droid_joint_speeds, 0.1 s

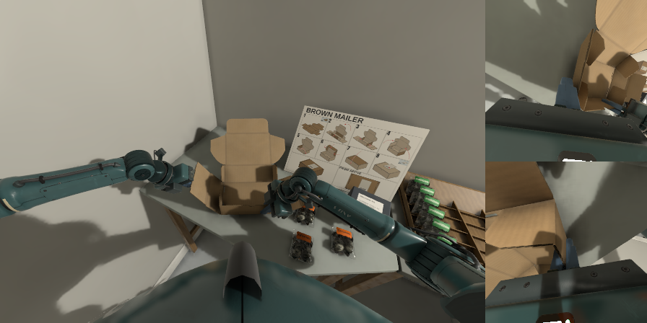R joints 34 35 -53 107 -123 76 -40, 419 -77 37, 12 41 -90, -99 -3 -14, 3. L joints 69 59 -88 113 67 -47 65, 478 173 105, 38 -40 -84, 3 -90 44, 0. Torso joints 427. Base. Head 0 43. Camera 112 0 561, 73 0 -68, 0 -100 0

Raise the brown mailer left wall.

[0.00, -0.01, -0.01, 0.01, -0.01, 0.01, 0.01, 1.00, 0.00, 0.01, -0.01, 0.00, 0.01, 0.01, -0.01, 1.00, 0.000, 0.000, 0.000, 0.00, 0.00, 0.00]
